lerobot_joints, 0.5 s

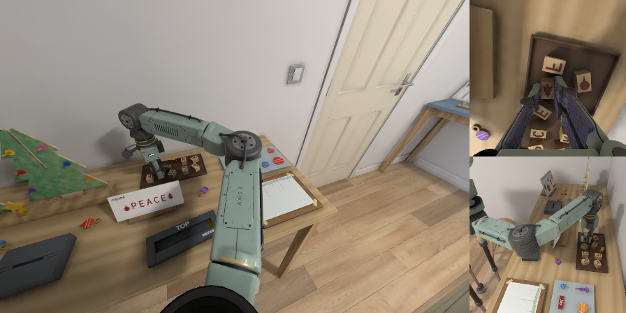R joints 34 100 -85 86 100 -96 133, 783 90 36, 0 0 -100, 99 16 0, 21. Torso joints 575. Base. Camera 236 -31 496, 73 -28 -63, -36 -93 0
{"j1.pos": 34.5, "j2.pos": 100.0, "j3.pos": -84.7, "j4.pos": 85.7, "j5.pos": 99.9, "j6.pos": -96.1, "j7.pos": 132.8, "grip.pos": 18, "t1.pos": 574.5, "forward.pos": 0.0, "left.pos": 0.0, "turn_left.pos": 0.0}

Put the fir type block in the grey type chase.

{"j1.pos": 34.2, "j2.pos": 103.2, "j3.pos": -83.2, "j4.pos": 84.0, "j5.pos": 102.6, "j6.pos": -98.0, "j7.pos": 132.1, "grip.pos": 14, "t1.pos": 574.1, "forward.pos": -0.2, "left.pos": -0.1, "turn_left.pos": 0.0}
